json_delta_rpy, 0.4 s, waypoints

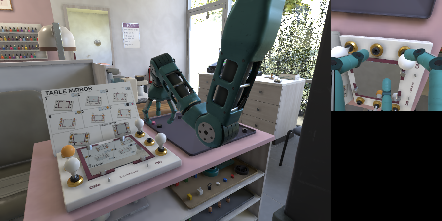R 467 19 163, 15 -2 -99, -90 42 -15, 72, tips 0 -45 152, 39 22 152, -39 22 153. Base. Camera -177 359 427, 82 -48 -30, -51 -86 -2

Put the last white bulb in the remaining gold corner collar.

{"arm": {"position": {"x": 26.4, "y": -147.0, "z": -9.4}, "rotation": {"roll": -1.1, "pitch": -2.3, "yaw": -8.7}, "thumb": {"thumb_x": 0.0, "thumb_y": 0.2, "thumb_z": 0.2}, "index": {"index_x": -0.3, "index_y": -0.1, "index_z": 0.2}, "middle": {"middle_x": 0.2, "middle_y": -0.1, "middle_z": 0.2}}}
